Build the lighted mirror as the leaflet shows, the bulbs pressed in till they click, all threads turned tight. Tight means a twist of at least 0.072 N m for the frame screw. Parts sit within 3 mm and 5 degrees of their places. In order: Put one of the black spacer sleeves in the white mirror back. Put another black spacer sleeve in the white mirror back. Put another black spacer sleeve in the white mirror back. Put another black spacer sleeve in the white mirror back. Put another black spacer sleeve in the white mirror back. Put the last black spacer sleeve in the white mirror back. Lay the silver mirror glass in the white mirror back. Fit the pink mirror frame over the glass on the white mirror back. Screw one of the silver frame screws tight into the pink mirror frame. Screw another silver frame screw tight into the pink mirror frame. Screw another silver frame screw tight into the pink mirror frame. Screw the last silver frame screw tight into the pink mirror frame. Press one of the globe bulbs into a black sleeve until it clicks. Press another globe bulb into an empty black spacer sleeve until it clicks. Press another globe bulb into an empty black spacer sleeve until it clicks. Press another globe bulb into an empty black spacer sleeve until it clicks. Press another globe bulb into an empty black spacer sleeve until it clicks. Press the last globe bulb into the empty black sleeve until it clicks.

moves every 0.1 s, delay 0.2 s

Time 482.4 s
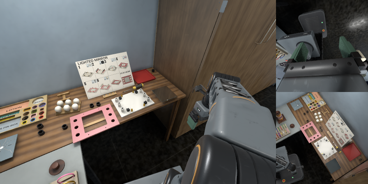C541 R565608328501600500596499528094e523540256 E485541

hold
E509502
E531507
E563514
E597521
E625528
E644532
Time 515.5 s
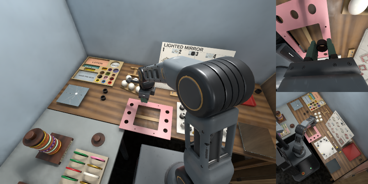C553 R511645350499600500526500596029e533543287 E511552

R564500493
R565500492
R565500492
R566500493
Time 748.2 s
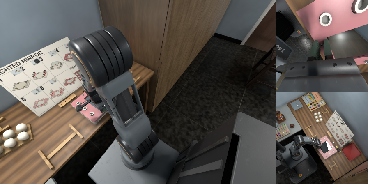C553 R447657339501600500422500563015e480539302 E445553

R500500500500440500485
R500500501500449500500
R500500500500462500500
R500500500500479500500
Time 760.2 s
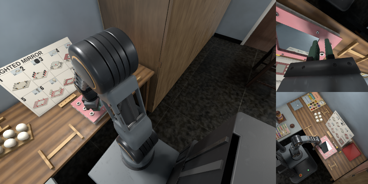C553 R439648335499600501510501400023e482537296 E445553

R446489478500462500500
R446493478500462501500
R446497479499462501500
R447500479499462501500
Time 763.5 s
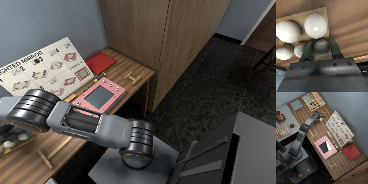C553 R352660299500600500579500561046e429576290 E445553

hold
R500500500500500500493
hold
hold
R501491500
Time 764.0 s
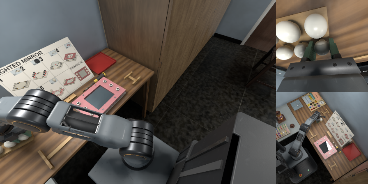C553 R352660299500600500579500561039e429576290 E445553

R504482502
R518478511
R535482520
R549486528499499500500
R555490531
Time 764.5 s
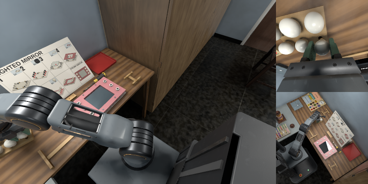C553 R355654301500600500579500561041e432571291 E445553

R557492533500499499500
R558492533500499499500
R558491533500498499493
R559491533
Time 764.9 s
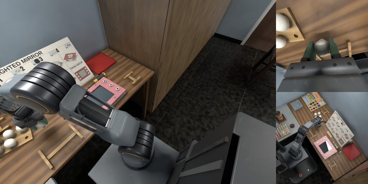C553 R376649314499600499578501562039e446555295 E445553

R558492532
R557492532501499500500
R553492531
R547494527500499499500
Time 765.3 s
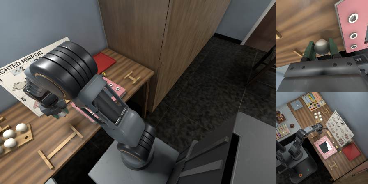C553 R400646327500600499577501563039e462545299 E445553

R532503519500499499500
R516511510
R506511504
hold
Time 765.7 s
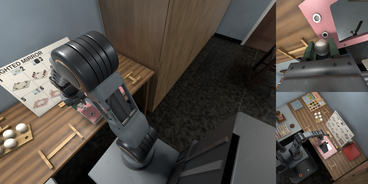C553 R419644338499600499576501565039e472541300 E445553

hold
hold
R498502501
R497503501
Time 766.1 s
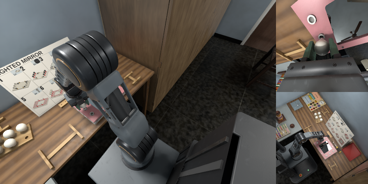C553 R421647339500600500576500565039e472541301 E445553

R497503501
hold
hold
hold
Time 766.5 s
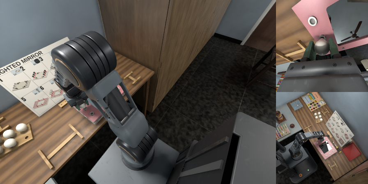C553 R420648339500600500576500565039e471542302 E445553

R501501500
R501502500
R501503501
R500503501
R500504500
R500504499
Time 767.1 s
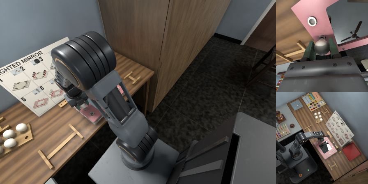C553 R420649340500600500576500565039e470542302 E445553

R500505499
R500500500
hold
hold
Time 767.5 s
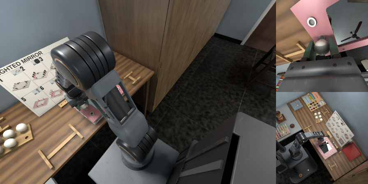C553 R420650340500600500576500565039e470543303 E445553

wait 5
R500500499
R501500499
hold
R501501499
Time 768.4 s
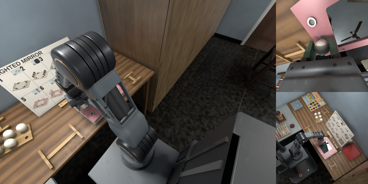C553 R420650340500600500576500565039e470542302 E445553

hold
R500501500
hold
R500502500
R500503500
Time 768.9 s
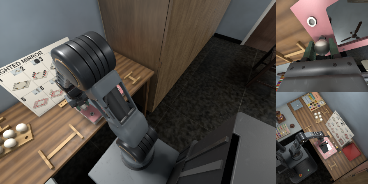C553 R420650339500600500576500565039e470542302 E445553

R500503500
R500503500
R500502500
hold
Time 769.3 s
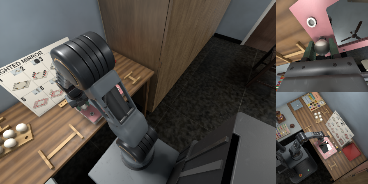C553 R420651339500600500576500565039e470543303 E445553

hold
R500503500
R500505500
R500507500
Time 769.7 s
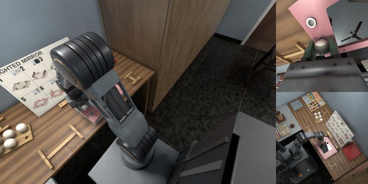C553 R420651339500600500576500565039e469543303 E445553

R500509500
R501512500
R501514500
hold
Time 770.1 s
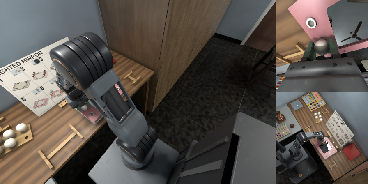C553 R420652340500600500576500565039e468543304 E445553

hold
R501510499
R501506499
R501502500
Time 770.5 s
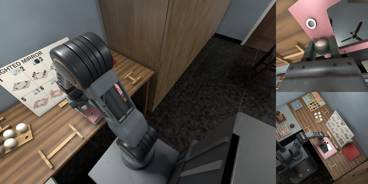C553 R420653340499600500576501565039e468543304 E445553

R501499500
R501498500
hold
hold
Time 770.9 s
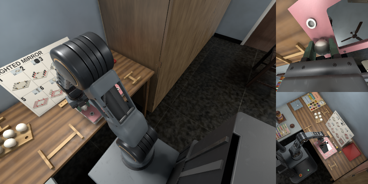C553 R420652339499600500576500565039e469543303 E445553

R500500500500500500500
hold
hold
hold
R500500500500500500510
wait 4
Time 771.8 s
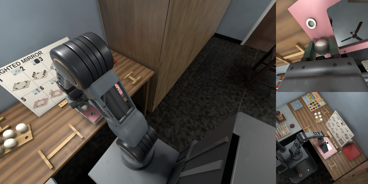C553 R420652339499600500576500565039e469543303 E445553

hold
R501496500
R501488500
R498480498500500500496
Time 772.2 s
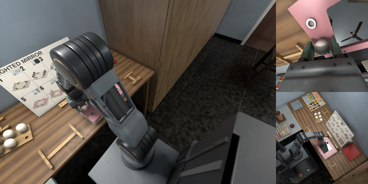C553 R420652339499600500576500565049e469543303 E445553

R491474495
R481474489
R466481480500501499500
R453488472
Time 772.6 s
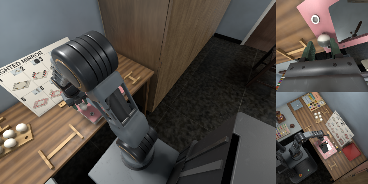C553 R418644338499600500576500565045e472541300 E445553

R446491468
R446493468
R445496468499501501500
R445499467
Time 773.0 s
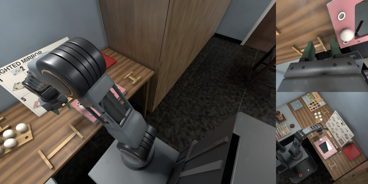C553 R399638326500600500577499564045e466543297 E445553

R445500467500501500500
R446502468500501500500
R445505468
R446509468500501501500
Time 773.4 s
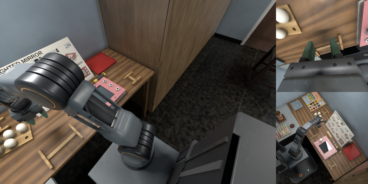C553 R376637313501600500578499563045e452550294 E445553

R446514468
R449518470
R453519473
R463518478499501501500
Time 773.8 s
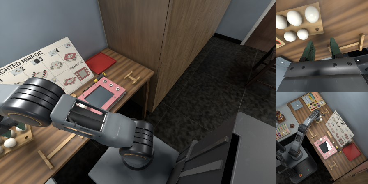C553 R354641299500600500578499562045e436564290 E445553

R477519487
R490517495
R497510500500500500500
hold
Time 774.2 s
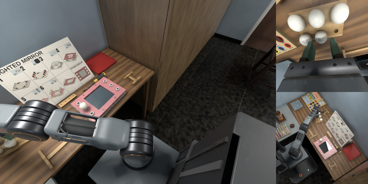C553 R341649291500600500579500561045e425583286 E445553

hold
hold
hold
R500505500
R500511500
